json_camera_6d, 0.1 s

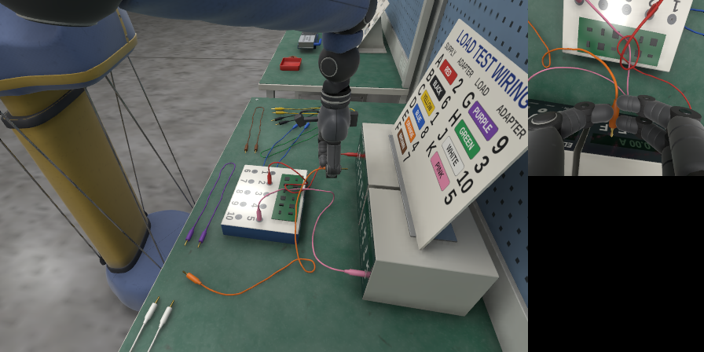R 164 -20 726, 8 76 65, 9 -65 75, 3, tips 0 -15 159, 15 10 160, -15 11 161. Base. Camera 1416, -5 -76 -65
{"arm": {"position": [0.164, -0.020, 0.726], "rotation": [-0.993, 0.004, 0.117, 0.086, -0.652, 0.753], "gripper": 0.003, "thumb": [0.000, -0.015, 0.159], "index": [0.015, 0.010, 0.160], "middle": [-0.015, 0.011, 0.161]}, "base": [0.000, 0.000, 0.000]}

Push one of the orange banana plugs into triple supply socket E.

{"arm": {"position": [0.172, -0.009, 0.773], "rotation": [-0.980, -0.053, 0.193, 0.181, -0.645, 0.742], "gripper": 0.000, "thumb": [0.000, -0.003, 0.152], "index": [0.015, 0.000, 0.155], "middle": [-0.015, 0.000, 0.155]}, "base": [0.000, 0.000, 0.000]}
